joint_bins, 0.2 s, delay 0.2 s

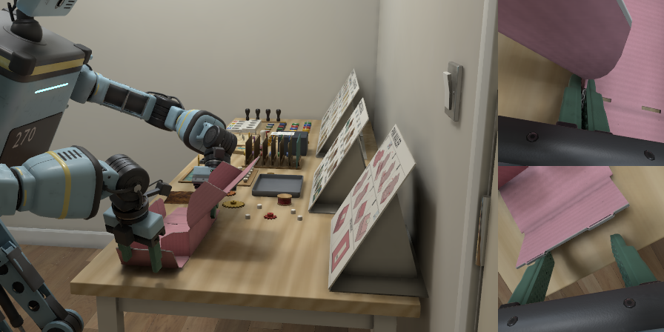R joints 84 60 -73 112 86 -70 -23, 444 -236 44, 0 36 -93, 94 -32 -13, 64. L joints 86 41 -76 92 98 -56 -51, 518 96 39, 0 -65 -76, -100 0 0, 3. Torso joints 413. Base. Camera 830 -1365 533, -14 96 -24, 99 15 0

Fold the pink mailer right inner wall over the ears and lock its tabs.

118 133 134 127 150 145 160 168 128 128 128 127 128 128 127 1 128 128 128 128
